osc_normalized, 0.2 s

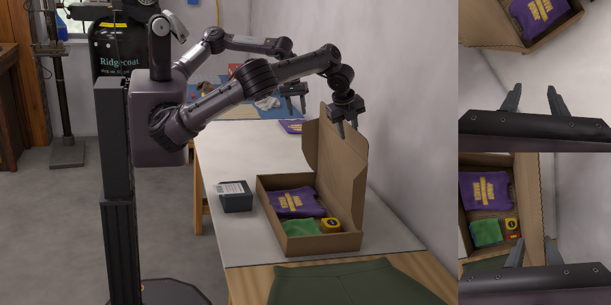R 658 -163 388, 34 14 -93, 94 1 35, 34. L 621 238 314, 21 -20 -96, -77 57 -29, 46. Base. Camera 47 -1327 902, 16 89 -43, 99 -16 4

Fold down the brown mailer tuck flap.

[-0.104, -0.003, -0.021, 0.003, 0.008, -0.001, 0.47, 0.000, 0.000, 0.000, 0.000, 0.000, 0.000, 0.16, 0.000, 0.000, 0.000]
